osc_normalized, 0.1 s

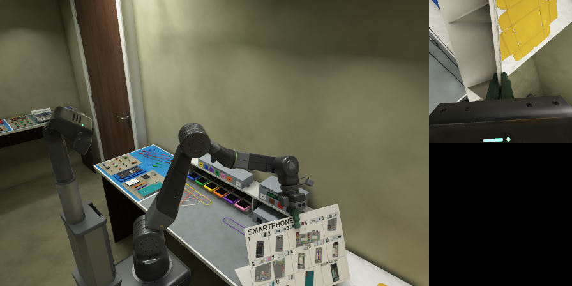R 442 -421 312, -20 -43 -88, -37 -80 48, 3. Base. Camera -330 -733 1013, 65 63 -43, 70 -72 1

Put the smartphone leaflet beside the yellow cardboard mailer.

[-0.004, -0.144, 0.001, 0.001, 0.002, 0.095, 0.94, 0.000, 0.000, 0.000]
